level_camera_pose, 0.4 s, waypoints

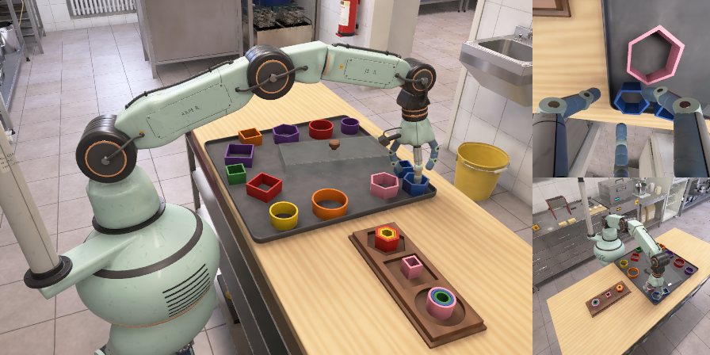R 376 625 947, 16 98 -8, 15 6 99, 67, tips 0 -42 146, 36 21 146, -36 21 146. Base. Camera 705, -1 56 83, 100 1 0
R594656487516598492515506599067t500500500i500500500m500500500 B500500500

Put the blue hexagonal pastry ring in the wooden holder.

R599659494518598492509506599068
